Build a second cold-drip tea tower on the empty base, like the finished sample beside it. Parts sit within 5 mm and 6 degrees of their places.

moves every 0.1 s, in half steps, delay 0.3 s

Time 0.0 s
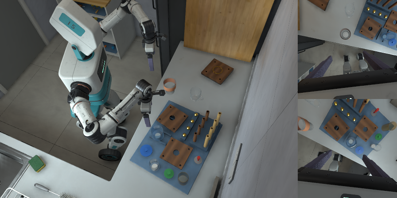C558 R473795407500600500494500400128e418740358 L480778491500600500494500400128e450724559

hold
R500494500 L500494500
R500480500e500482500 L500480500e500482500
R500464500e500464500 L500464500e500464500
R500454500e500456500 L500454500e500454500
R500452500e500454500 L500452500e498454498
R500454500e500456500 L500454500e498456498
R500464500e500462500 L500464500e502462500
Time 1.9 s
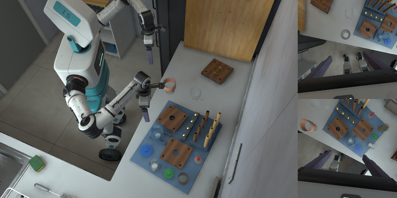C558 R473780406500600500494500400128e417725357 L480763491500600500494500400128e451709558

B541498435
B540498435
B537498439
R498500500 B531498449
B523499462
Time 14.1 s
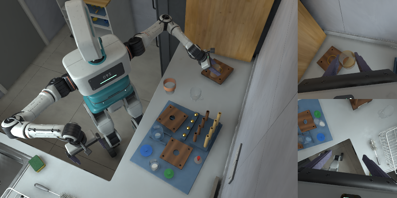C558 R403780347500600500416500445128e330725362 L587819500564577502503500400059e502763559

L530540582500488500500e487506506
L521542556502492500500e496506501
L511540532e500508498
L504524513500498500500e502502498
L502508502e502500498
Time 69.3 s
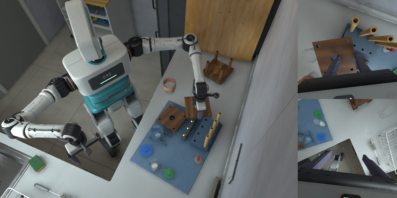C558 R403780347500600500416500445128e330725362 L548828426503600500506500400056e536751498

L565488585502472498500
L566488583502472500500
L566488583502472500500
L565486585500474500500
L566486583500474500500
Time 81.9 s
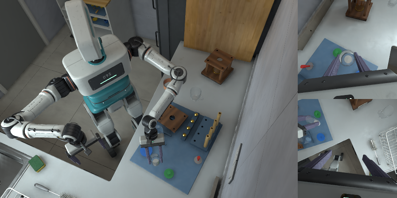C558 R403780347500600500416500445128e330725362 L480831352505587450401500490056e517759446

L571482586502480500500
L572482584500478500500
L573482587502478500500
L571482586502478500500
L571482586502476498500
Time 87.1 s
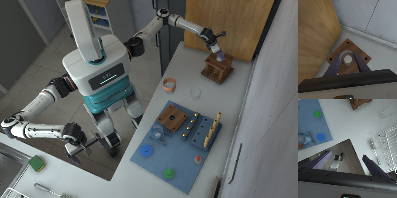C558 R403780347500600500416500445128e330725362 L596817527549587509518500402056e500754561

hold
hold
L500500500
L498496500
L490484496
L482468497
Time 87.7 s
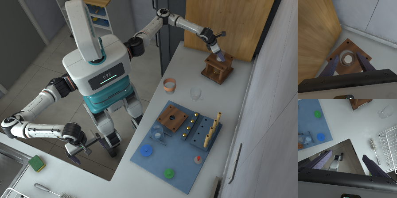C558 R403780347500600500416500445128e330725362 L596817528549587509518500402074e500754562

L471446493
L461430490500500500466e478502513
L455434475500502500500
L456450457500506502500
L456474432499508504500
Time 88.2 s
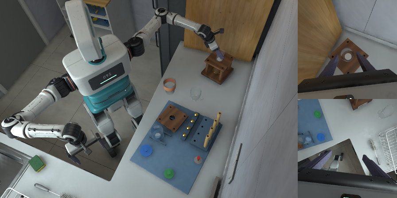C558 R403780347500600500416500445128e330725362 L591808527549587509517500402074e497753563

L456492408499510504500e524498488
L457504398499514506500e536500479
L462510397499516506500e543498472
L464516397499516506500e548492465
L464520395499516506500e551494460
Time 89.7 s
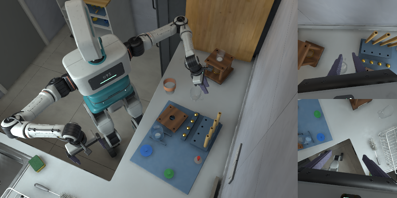C558 R403780347500600500416500445128e330724362 L560811452537592491476500403040e525749535

L468524398501520506500e525502409
L468524398501522504500e517500407
L468524398501520504500e511502407
L468526398501520504500
L470524398501520504500
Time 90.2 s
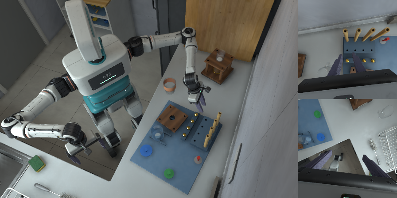C558 R403780347500600500416500445128e330725362 L551818424530595487457500410040e535750511

L472522398501518504500
L472522396501516504500
L474524397500516502500
L478526397500516502500
L484528398502514502500
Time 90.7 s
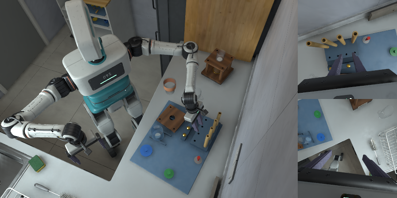C558 R403780347500600500416500445128e330725362 L543825396523596484442501419040e535752483

L493536404502512502500
L502544411500512502500
L510544437498508500500
L510538463498504500500
L509524483
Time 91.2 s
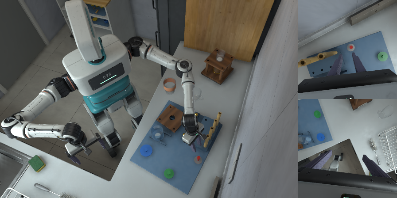C558 R403780347500600500416500445128e330725362 L538834368517597484431500427040e524757456

L505510495500502498500
hold
hold
hold
hold
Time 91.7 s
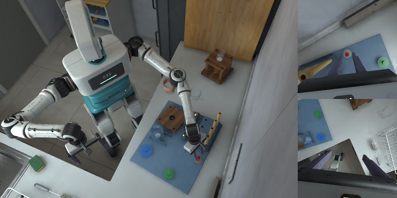C558 R403780347500600500416500445128e330725362 L540841361517597484429500430040e515762445

hold
L504510499498500500500
L506520499
L506526499
L505524497
L503514496
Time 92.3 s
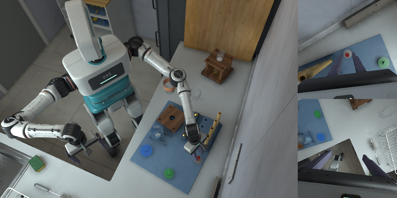C558 R403780347500600500416500445128e330725362 L540842361517597483429500430040e515762445

hold
hold
L500500500500500500494
hold
hold
hold
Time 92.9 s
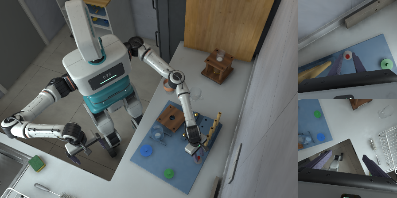C558 R403780347500600500416500445128e330725362 L541846360517597483429500430040e513765443

L500500500500500500494
hold
L500500500500500500494
hold
L500500500500500500494
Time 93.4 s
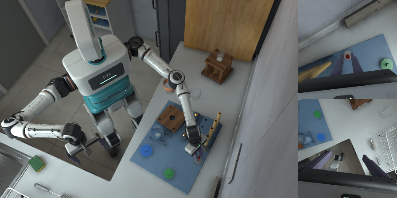C558 R403780347500600500416500445128e330725362 L541846360517597483429500430028e513765443

hold
L500500502500500500494
hold
L500496500
L500480498
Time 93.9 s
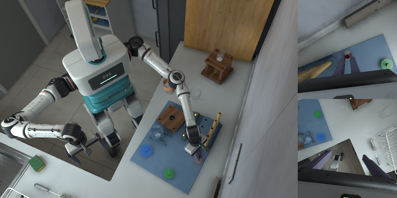C558 R403780347500600500416500445128e330725362 L541846360517597483429500430017e513765443

L500460498
L502452500
L500456502
L500472500
hold
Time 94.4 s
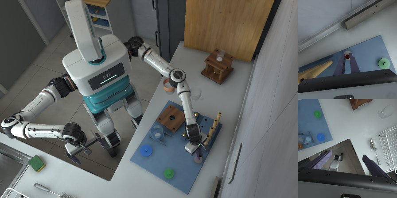C558 R403780347500600500416500445128e330725362 L541840360517597482429500430017e514763444

hold
hold
L497496516
L494492538500498500500
L496484564500496500500
L497478585500494502500
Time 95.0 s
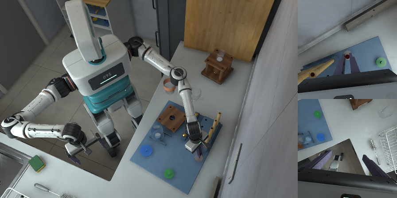C558 R403780347500600500416500445128e330725362 L541836360517597483429500430017e516760445

L501474597502492502500
L508472603502490502500
L516470604502488502500
L522468603502488502500
L526468601502488500500
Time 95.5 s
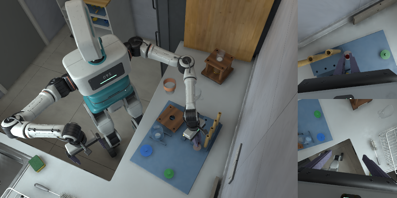C558 R403780347500600500416500445128e330725362 L540831378518597483432500427017e529756465

L531466598502486500500
L533466598502486500500
L535466597502486502500
L537466597502484502500
L540466595502484500500
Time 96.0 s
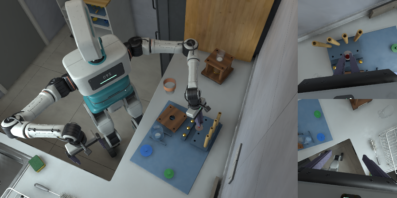C558 R403780347500600500416500445128e330725362 L547822406520597485441500419017e536752491

L540468595500484500500
L540466595500482500500
L542466594502482500500
L542466594502482500500
L542466594502482500500
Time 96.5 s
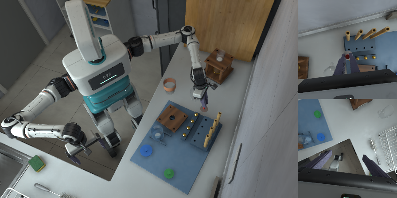C558 R403780347500600500416500445128e330725362 L557813433521597488453499412017e533749516

L542466594502482500500
L542466594500482500500
L542468594500484500500
L542466594502484498500
L542466594502482498500
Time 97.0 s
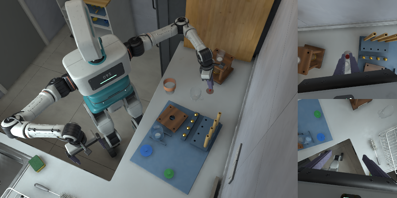C558 R403780347500600500416500445128e330725362 L568803459522597492469499405017e526749534

Re500498500 L542468594500482500500e479510529
L541468596500484500500
L540470595502486498500
L537472597502486498500
L537472597502486500500
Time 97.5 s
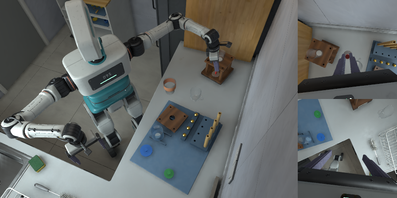C558 R403780347500600500416500445128e330725362 L579794485523597495485499401017e519750545

L537476597500486500500
L533482596500488498500
L530492592502490498500e491508507
L520508568502492498500
L512520540502494500500
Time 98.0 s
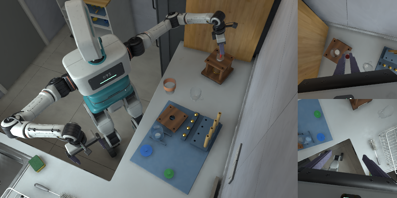C558 R403780347500600500416500445128e330724362 L590786511523597498498499400017e515750549

L505518519
hold
L500502500
hold
hold
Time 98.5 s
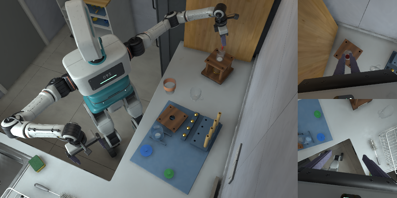C558 R403780347500600500416500445128e330725362 L595788527524597501504500400017e513751551

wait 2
L498518498
L497534495
L498538498
L498536500
L500538500500500500500
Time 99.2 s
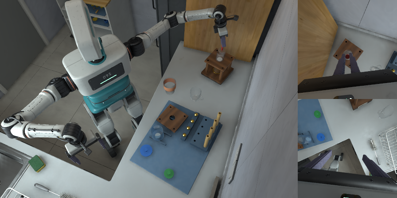C558 R403780347500600500416500445128e330725362 L594791527524597501504500400017e513752551

L500542500
L500544500
L500544500e493508505
L500540500e493508505
L500532500e495504503
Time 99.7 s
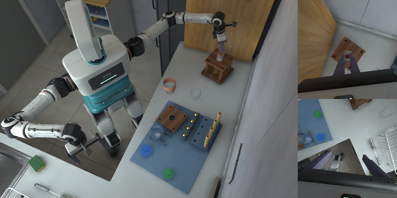C558 R403780347500600500416500445128e330725362 L594802527524597501504500400017e510752554

L500518502e498502502
L500504500
hold
L500502500
L500502500500500500510
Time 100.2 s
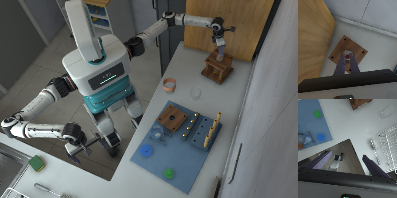C558 R403780347500600500416500445128e330724362 L594810527524597501504500400017e509753555

L500502500500500500503
hold
hold
hold
hold
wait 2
